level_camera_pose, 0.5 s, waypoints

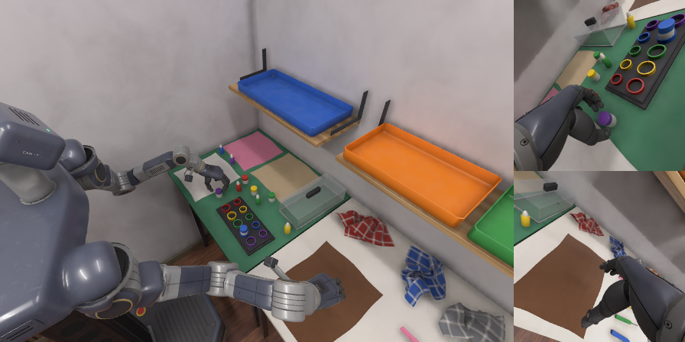R 117 752 268, 0 100 0, 83 0 56, 96, tips 15 -12 123, 21 106 124, 4 106 125, -13 107 122, -28 104 102. L -228 866 790, 0 100 0, -99 0 -11, 41, tips 16 -19 125, 23 -75 125, 6 -75 125, -9 -40 66, -22 -39 60. Base. Camera 915, -4 69 72, 100 6 0
R529688317500600500583500556096t500500500i500500500m500500500r500500500l500500500 L443716448500600500401500489041t500500500i500500500m500500500r500500500l500500500 B500500500

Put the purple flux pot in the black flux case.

R529688316500600500583500556096 L443719447500600500401500489041
